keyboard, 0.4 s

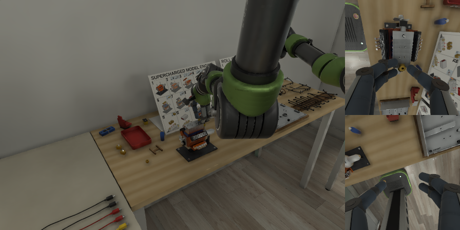R 351 410 855, 0 100 0, 95 0 30, 65, tips 0 -42 145, 12 40 146, -12 40 146. L 98 479 808, 0 99 16, -48 -14 86, 17, tips 0 17 146, 12 -18 147, -12 -17 147. Base. Camera 1421, -1 50 87, 100 3 0

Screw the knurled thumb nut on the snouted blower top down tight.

L> k4 q44 l5 index 0 3 0
